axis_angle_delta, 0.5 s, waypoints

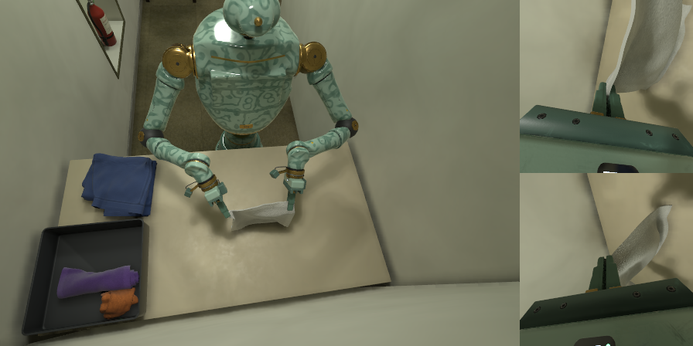R 549 -120 253, 68 40 -62, -67 0 -74, 3. L 545 121 247, 74 -14 -65, -66 1 -75, 3. Base. Camera 812 -124 1186, -40 14 -90, 13 99 10

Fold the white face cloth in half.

right position: 5.1 -0.1 -3.0; rotation: 0.03 0.99 -0.10 2.1; gripper: 0.0
left position: 5.6 0.0 -3.0; rotation: 0.02 1.00 0.03 2.1; gripper: 0.1
base: 0.0 0.0 0.0
